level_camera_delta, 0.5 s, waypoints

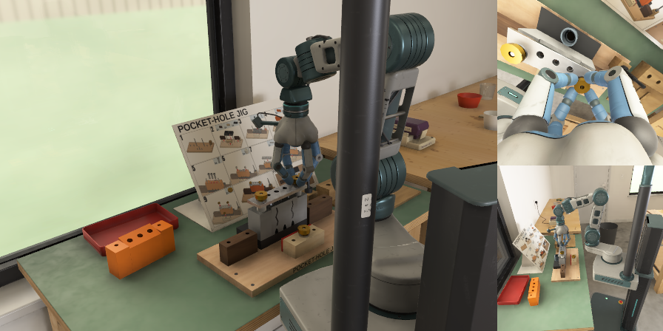R 100 466 1070, 1 100 0, 91 0 41, 24, tips 0 -18 156, 23 0 157, 0 25 157, -20 0 157. Base. Camera 609, -1 37 93, 100 4 0

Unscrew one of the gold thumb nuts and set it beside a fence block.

R498499502500367501485t500507497i486501494m500483493r514501493 B500500500
